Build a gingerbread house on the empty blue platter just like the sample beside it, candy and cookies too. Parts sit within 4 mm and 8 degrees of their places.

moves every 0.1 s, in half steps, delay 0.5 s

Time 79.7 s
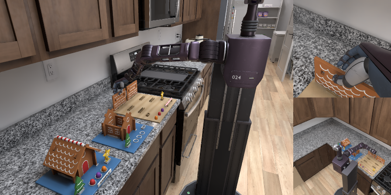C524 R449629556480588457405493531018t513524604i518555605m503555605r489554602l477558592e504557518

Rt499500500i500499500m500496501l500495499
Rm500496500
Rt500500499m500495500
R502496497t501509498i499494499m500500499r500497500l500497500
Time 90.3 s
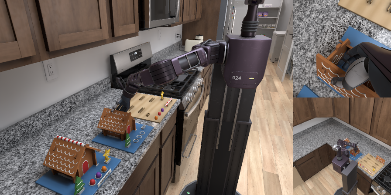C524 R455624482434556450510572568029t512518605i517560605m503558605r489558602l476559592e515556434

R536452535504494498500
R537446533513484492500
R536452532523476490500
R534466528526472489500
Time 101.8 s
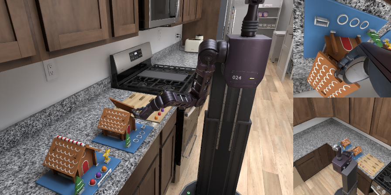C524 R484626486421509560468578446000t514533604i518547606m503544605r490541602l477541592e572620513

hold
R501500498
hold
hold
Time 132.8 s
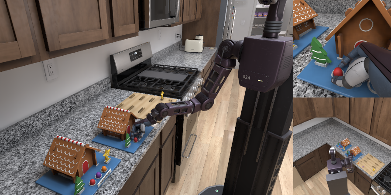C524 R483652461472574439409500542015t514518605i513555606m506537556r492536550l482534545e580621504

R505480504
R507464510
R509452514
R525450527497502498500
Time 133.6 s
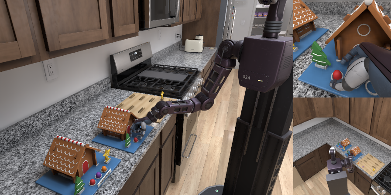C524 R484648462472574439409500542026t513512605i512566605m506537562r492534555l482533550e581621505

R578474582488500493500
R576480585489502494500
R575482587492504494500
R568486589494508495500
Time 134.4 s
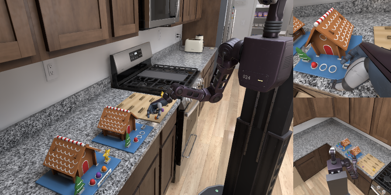C524 R509634488474568431412513546026t513512605i512566605m506537562r492534555l482533550e603620529

R534518601510528503500e560464520
R523526598515532504500e548478503
R512532590518534506500
R502534574518532506500
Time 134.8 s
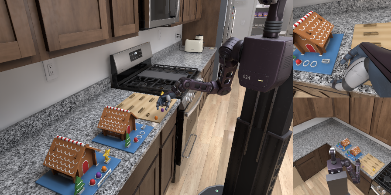C524 R522632507471567431416516552026t513512605i512566605m506537562r492534555l482533550e620613540

R493534555518528506500
R491528531513520502500
hold
R499504502502504501500
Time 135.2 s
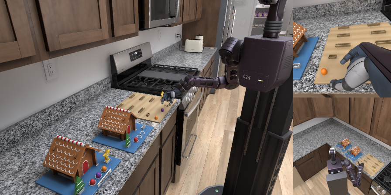C524 R529635529458570443427511567026t513512605i512566605m506537562r492534555l482533550e632606543

hold
R500500497
hold
hold
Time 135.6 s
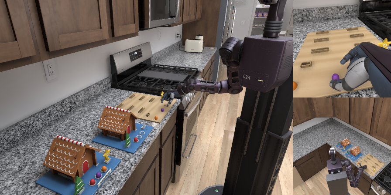C524 R528642542446574460441500581026t513512605i512566605m506537562r492534555l482533550e634611534

R498500496
R498500493
hold
hold
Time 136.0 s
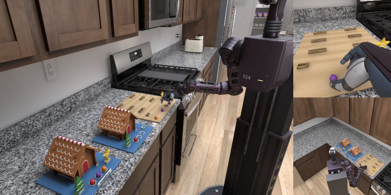C524 R528642543445574461442500582026t513512605i512566605m506537562r492534555l482533550e634612533

hold
R490522493t499505500i500495500
R483542489
R483546489t500505500i500495500
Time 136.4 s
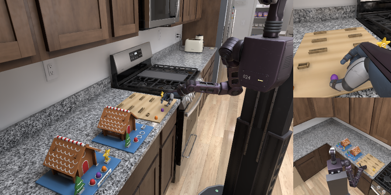C524 R528642542445574461442500582026t513512605i512566605m506537562r492534555l482533550e633612533

R487534490t500505500i500494500
R495520494t500504500i500494500
Rt500505500i500494500
Rt500505500i500494500
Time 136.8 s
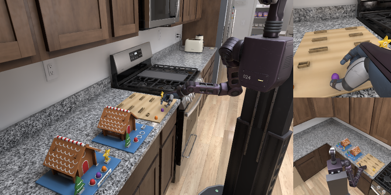C524 R527645542445574461442500582023t512514605i512563605m506537562r492534555l482533550e633613532

Rt500505500i500494500
Rt500505500i501494500
Rt500502499i500497499
Rt501506498i501493498
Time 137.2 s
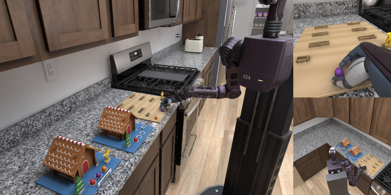C524 R525651541445574461442500582014t512520605i512557606m506537562r492534555l482533550e630615529

Rt501511497i502490496m500500497r500500497l500500498
Rt501513496i502488496l501500498
R500498497
R500488497t501513496m500500497r500500498l501500498
R500476497t501512497i502488496r500500498
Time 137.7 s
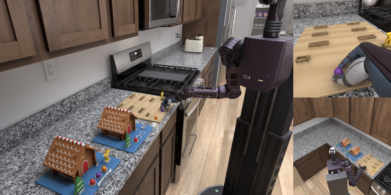C524 R525651541445574461442500582008t512523605i513552606m506537562r492534555l482533550e630616529

R498464499m500500497r500500498l500500498
R500462497
R500474497m500500497r500500498l500500498
R500488497
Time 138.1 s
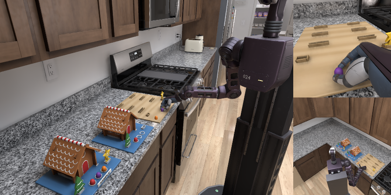C524 R525651541445574461442500582006t513525604i513551605m506537559r492534553l483533548e630616529

hold
Rm500501498r499501498l500501499
hold
hold
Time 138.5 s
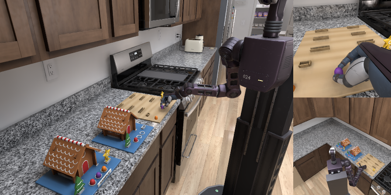C524 R525645541445574462442500582006t513525604i513551605m506537556r492534551l483533546e630615531

hold
R500500500
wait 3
R478498456508504499500
R454496415514508498500e452544428
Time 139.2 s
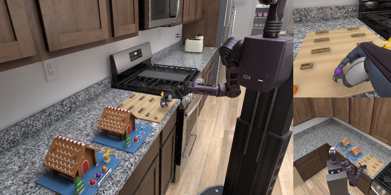C524 R525644541445574461442500582007t513525604i513551605m506538552r491535548l482534544e630615531

R439496388516508499500t502512497r500501499l500501499e438540433
R439498388513506500500e436526459
R443502394507504500500e435518473
R446504396504502501500e429514484
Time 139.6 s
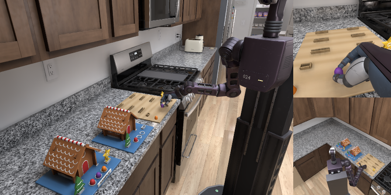C524 R525644541445574461442500582007t513525604i513551605m506538552r491535548l482534544e630614531

R449506396e426508489
R447506394500500500500e419504491
R447508394497498500500e415498493
R449510396494496501500e419498478
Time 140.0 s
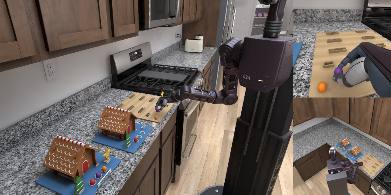C524 R514644522444578471446492584007t513525604i513551605m506538552r491535547l482535543e619622519

R453512397490496500500e430498460
R453512397488494499500e433494456
R459514406488492499500e442492461
R467514425489492502500e458492463
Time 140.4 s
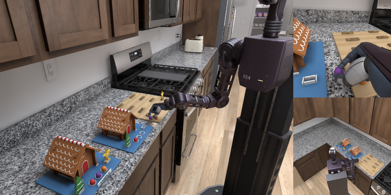C524 R503645501443578473447491585007t513525605i513551605m506538552r491535547l482535543e604624515

R484508455492496501500
R496502482
hold
hold
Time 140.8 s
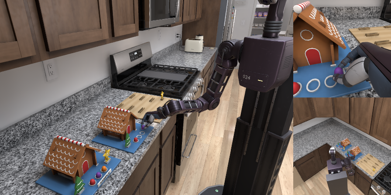C524 R493647480444576468445495584007t513525605i513551605m506538552r491535547l482535543e589623508

hold
hold
R503498500
R503498502
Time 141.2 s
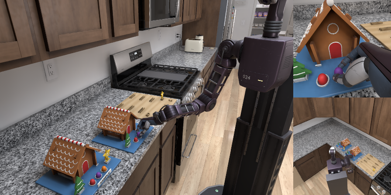C524 R488649469445574462443499582007t513525605i513551605m506538552r491535547l482535543e583622503

hold
hold
hold
R502500497
R502502497
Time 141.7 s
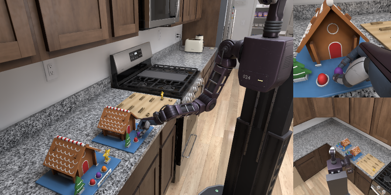C524 R488649469445574462443500582007t513525605i513551605m506538552r491535547l482535543e583622503

R502506497
R502508497e493498510
R502508497
R500508500
R501508498
R501506498
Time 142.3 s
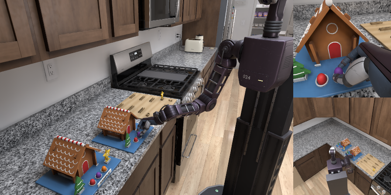C524 R488650469445574462443500582007t513525605i513551605m506538552r491535547l482535543e584622503

hold
hold
Rt500509497i501491497r500501500
Rt500503499i500497499r500501500
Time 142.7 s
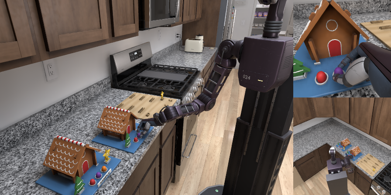C524 R488651469445574462443500582007t513525605i513551605m506538552r491535547l482535543e583622504

Rt500499500i500501500r500499500
Rt500497500i500503500r500499500
Rt500496500i500506500
Rt500487500i500516500m500499504r500499503l500500502
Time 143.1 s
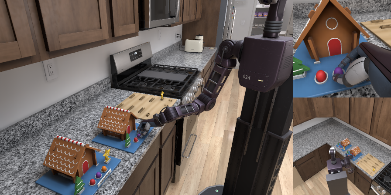C524 R488652469445574462443500582007t513525604i513551605m506538552r492536547l482535543e583622504

Rt500490500i500513500m500498506l500499502
Rt500494500m499499507r500499506l500498505
Rm499500505l500499503
Rm500501504r500500502
R503496500r500500502l501500501
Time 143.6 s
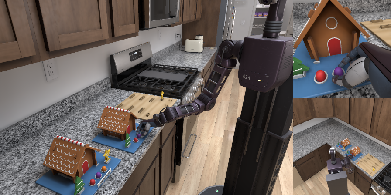C524 R488652469445574462443500582013t513521605i513555605m506538552r492535547l482535543e583622504

R506486502l501500501
R509474504m500500501l500500501
R515458506r500500501l500500501
R519446512498498499500r500500501l500500501
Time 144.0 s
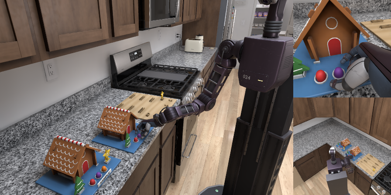C524 R488652469445574462443500582026t513512605i513567605m505536560r492534553l482533547e583622504

R523438530494490495500l500500501e506496552
R530434550490480493500l500500501e506488588
R540444570487472490500
R545456582487472490500
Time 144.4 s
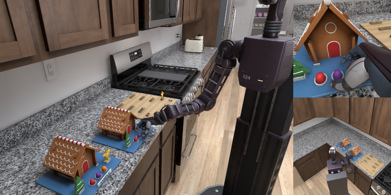C524 R489649470445574462443500582027t513512605i513567605m506537562r492534554l482533548e584622505

R549474588489480494500
R551490589494488498500
R551506589500498500500e570466576
R551518589504508501500e577474554
